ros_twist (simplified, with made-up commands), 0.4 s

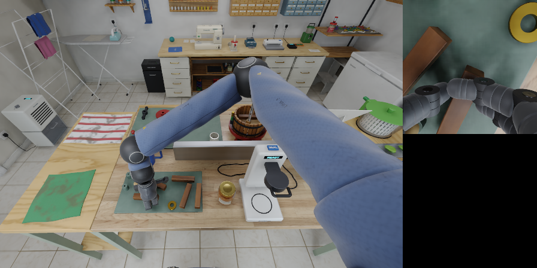R 470 229 32, 6 9 -99, -95 -29 -9, 13, tips 0 -34 177, 15 -14 156, -15 18 178. Base. Head 0 46. Camera 138 -2 807, 69 0 -72, 0 -100 0

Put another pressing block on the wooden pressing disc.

twist: {linear: {x: 0.000, y: 0.000, z: 0.000}, angular: {x: 0.00, y: 0.00, z: 0.00}}
gripper: {position: 0.000}
thumb: {thumb_x: 0.000, thumb_y: 0.013, thumb_z: 0.000}
index: {index_x: 0.000, index_y: 0.000, index_z: 0.000}
middle: {middle_x: 0.000, middle_y: -0.025, middle_z: 0.001}
cmd_vel: {linear: {x: 0.000, y: 0.000}, angular: {z: 0.000}}
head: {pan: 0.00, tilt: 0.00}
